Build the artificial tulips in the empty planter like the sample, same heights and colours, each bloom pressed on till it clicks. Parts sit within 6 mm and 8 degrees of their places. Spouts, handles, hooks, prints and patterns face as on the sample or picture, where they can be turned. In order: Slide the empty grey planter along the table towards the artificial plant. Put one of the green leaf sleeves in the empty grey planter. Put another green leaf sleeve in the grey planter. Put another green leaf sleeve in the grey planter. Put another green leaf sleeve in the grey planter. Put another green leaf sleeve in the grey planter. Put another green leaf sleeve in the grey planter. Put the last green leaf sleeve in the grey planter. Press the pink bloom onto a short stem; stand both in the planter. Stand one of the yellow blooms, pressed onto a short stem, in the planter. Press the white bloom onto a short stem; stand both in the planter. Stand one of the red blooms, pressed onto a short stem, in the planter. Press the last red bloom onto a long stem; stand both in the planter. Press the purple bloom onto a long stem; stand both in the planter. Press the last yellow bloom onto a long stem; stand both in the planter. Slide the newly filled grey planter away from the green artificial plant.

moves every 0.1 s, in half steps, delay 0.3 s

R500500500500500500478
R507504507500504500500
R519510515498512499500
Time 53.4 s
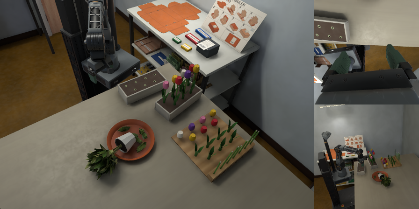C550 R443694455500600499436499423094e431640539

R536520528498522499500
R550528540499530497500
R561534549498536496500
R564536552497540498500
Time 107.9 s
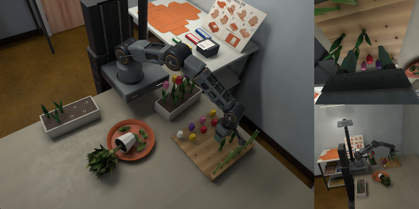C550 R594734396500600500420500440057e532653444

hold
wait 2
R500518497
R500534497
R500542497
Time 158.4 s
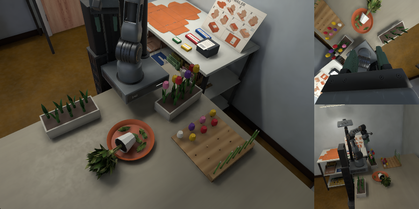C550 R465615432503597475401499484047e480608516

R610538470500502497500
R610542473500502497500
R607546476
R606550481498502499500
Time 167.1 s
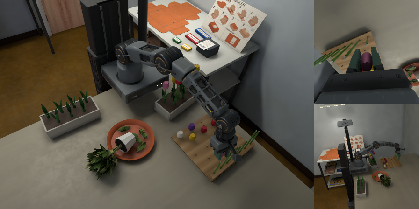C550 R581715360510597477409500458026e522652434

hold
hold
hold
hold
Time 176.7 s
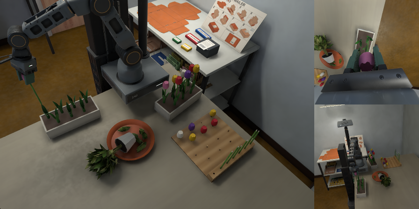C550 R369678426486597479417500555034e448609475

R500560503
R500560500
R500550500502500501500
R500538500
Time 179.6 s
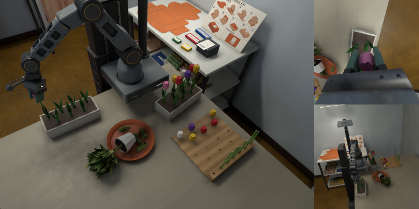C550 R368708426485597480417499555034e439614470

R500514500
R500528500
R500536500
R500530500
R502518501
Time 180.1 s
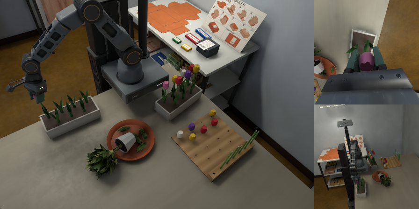C550 R369711426485597480417499555034e438614469

R500506500
hold
hold
R500502500
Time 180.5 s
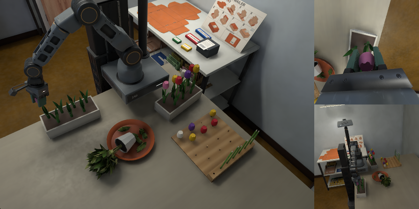C550 R369716426485597480417499555034e435616468

R500506500
R500510500
R502512501
R500500500
hold
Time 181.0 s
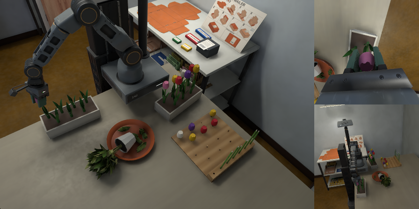C550 R368717426485597480417499555034e435617468

hold
hold
hold
hold
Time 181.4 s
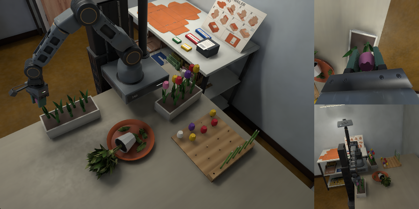C550 R368717426485597480417499555034e435617468

R502500501500500500513
hold
hold
hold
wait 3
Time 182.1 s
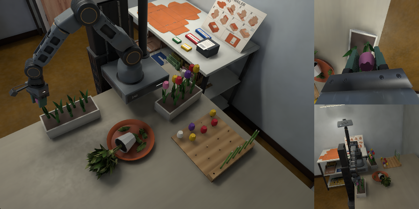C550 R369717426485597480417499555043e435617468

hold
R501480498
R501458498
R500440500
R500438500
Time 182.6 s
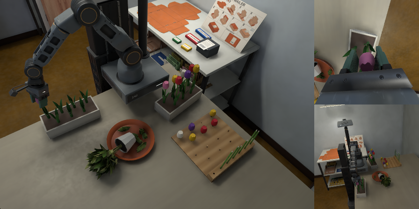C550 R369716426485597480417499555047e435617468

R508450497
R522468490
R549486479500498500500
R576500470
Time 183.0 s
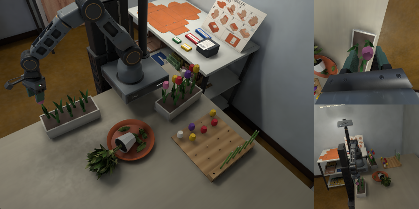C550 R369704426485597480417499555047e440613470

R597508464497496500500
R605512464
R609514465497496500500
R611516466
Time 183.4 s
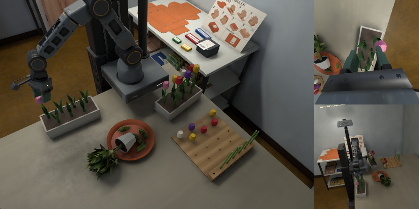C550 R381702421485597479416499554047e447610471

R611518469499496502500
R611520472
R612520475497496500500
R613520476
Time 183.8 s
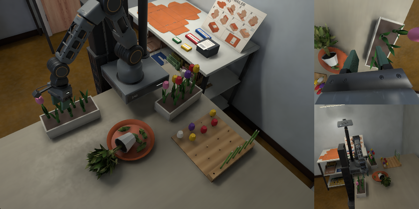C550 R404705413485596477415499552047e457606473

R612520477497496500500
R612522477
R615522480498496499500
R615522483498496499500
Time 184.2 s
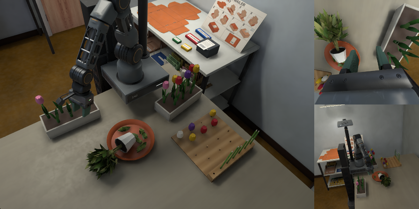C550 R427709408484596476414499550047e465605474

R614522484497496500500
R614524484497496500500
R614524484497496500500
R613524489
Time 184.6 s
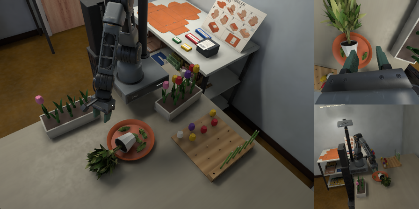C550 R451714404485595474412499548047e470604474

R614524490498496499500
R616526491497496500500
R614526493497496500500
R613526494497496500500
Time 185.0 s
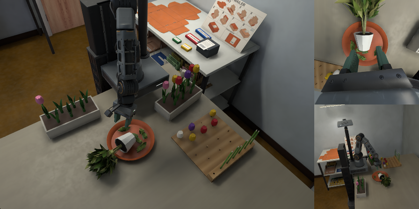C550 R474719402485595472411499546047e475605469

R615526496
R616526497498496499500
R613526500497496500500
R615526501497496500500
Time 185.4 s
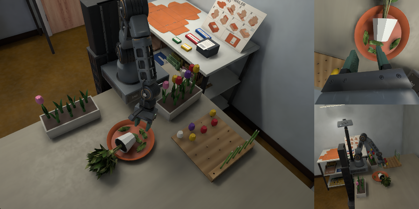C550 R498724400485594470410499543047e484608462

R615528504
R614528506500496500500
R613530507497496500500
R613530510497496500500
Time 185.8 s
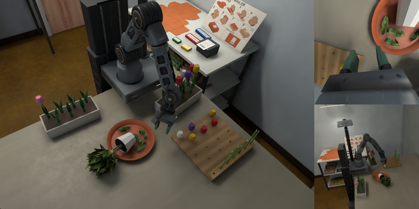C550 R522729401485594468409500541047e497614457

R609532512497496500500
R602532514
R579530512498498499500
R553526509498498499500
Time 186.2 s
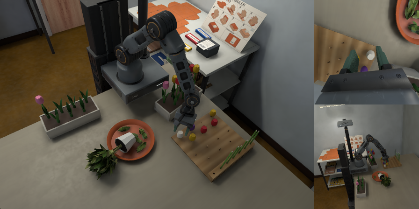C550 R543735402485593467408500539047e512622455

R526516504
hold
hold
hold
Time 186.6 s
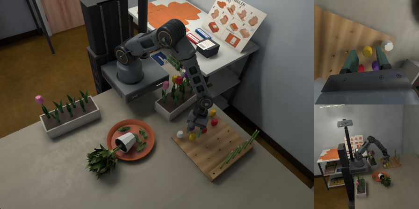C550 R560741405486593465407500538047e522630454

hold
hold
hold
R497518500
R497540500
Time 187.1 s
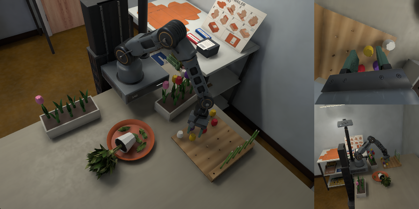C550 R561742405486593465407500538047e523631454

R497558500
R498562499
R500556500
R500544500
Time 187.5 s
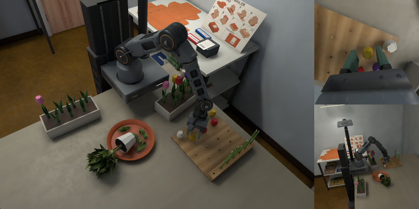C550 R561747405486593465407500538047e525633453

R500524500
hold
hold
R500500500502500501474
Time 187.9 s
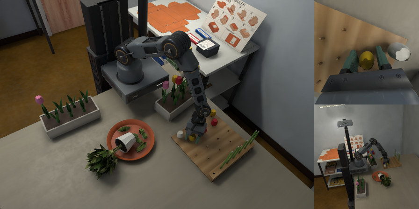C550 R561758405486593465407500538047e529641450

hold
R500500500500500500500
hold
hold
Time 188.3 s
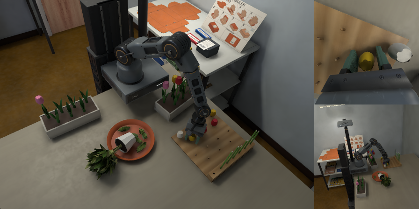C550 R561758405486593465407500538047e529642450

hold
hold
hold
hold
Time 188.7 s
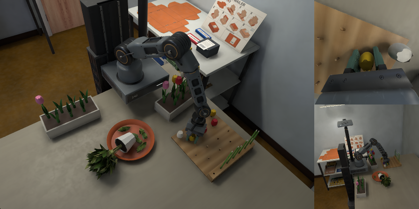C550 R561758405486593465407500538031e529642450

hold
R500480500500498500494
R503458500500494500500
R516432490500484500500
R534418482500474500500
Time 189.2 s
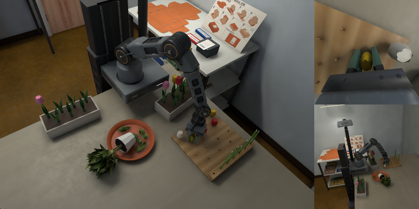C550 R561758405486593465407500538026e529642450

R552414471500466500500
R565420464500464500500
R573426458500464500500
R580432456500464500500
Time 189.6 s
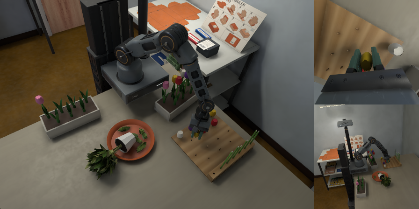C550 R565743402491593464403500524026e525634453

R582436454500462500500
R584440454501462498500
R586444452501462498500
R586448452498464499500
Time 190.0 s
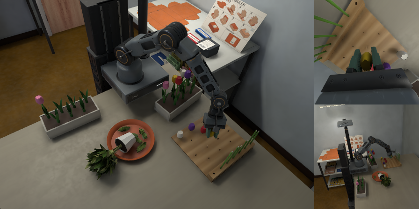C550 R581728394500593463400500498026e524633453

R586454452498464499500
R580464456498468499500
R561482466498474499500
R541498477498482499500
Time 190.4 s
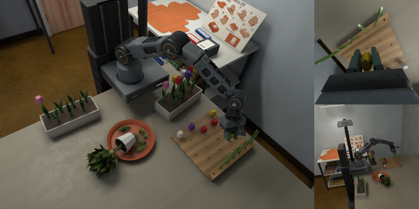C550 R596717385509593464403500475026e528641450

R520502489
R507500495
R501498498500500500500
hold
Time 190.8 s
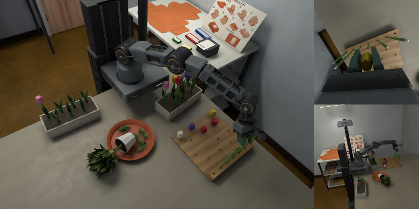C550 R610713378516593466410500456027e534657445

hold
hold
hold
hold
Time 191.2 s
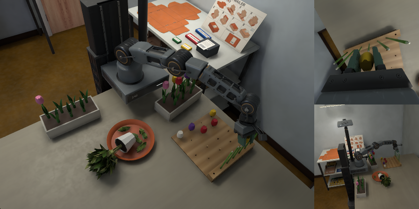C550 R610713377516593466410500456031e535659444

hold
R498512499
R498522496
R498524496
R500516497
R500510497
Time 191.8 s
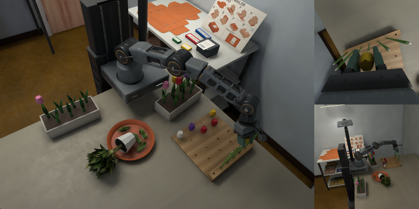C550 R610714377516593466410500456033e535660444

R500508497
R500508497
R500510500
R500512500
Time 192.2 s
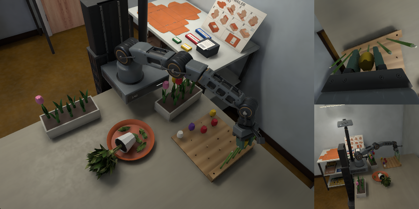C550 R610718376516593466410500456034e535662444

R500512497
hold
hold
R500506500
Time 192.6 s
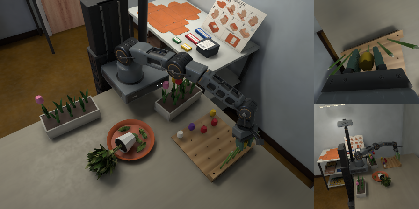C550 R610720376516593466410500456034e535663444

hold
R500508500
R500516500
R498526499
R498528499
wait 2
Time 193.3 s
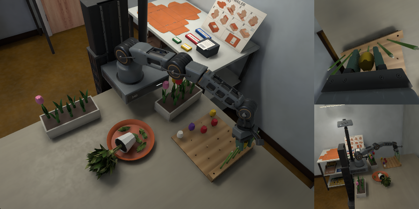C550 R610720376517593466410500456034e535663443

R500534500
R500540500
hold
hold
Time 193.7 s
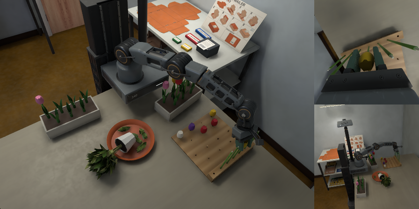C550 R610720376517592466410500456034e535663443

R498528499503500503504
R498518499
R500508500
R500498500
R500480500
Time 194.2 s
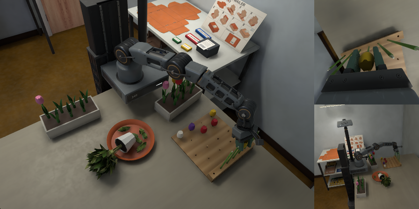C550 R610721376517592465410500456034e535664443

R500460500
R500446500
R497448500
R482456500500502500500
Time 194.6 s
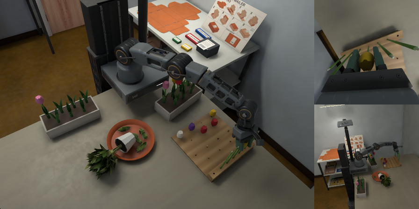C550 R610720376516593467410500456034e535663443

R460466500500504500500
R431472501500506500500
R407474504500508500500
R391474507500508500500
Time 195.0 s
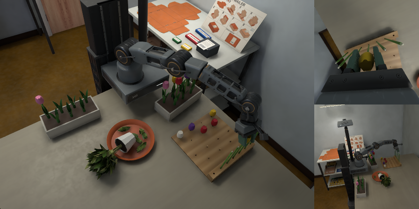C550 R610710376516593466410500456034e534658444

R386478510502508501500
R385482512502508501500
R386482513502510501500
R388482514502510501500
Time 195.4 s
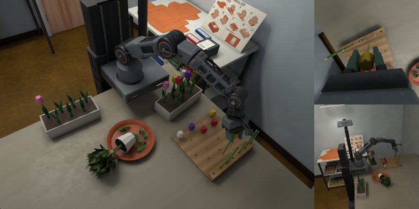C550 R594704376515592465408501461034e522635448

R389484515500508503500
R387484519500508503500
R387484519502510501500
R387484518502510501500
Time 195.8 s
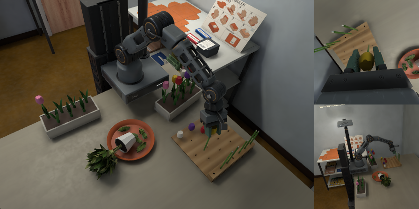C550 R568699379513593464406501467034e508620454

R388484520502508501500
R390484521502508501500
R388486523502510501500
R388486523502510501500
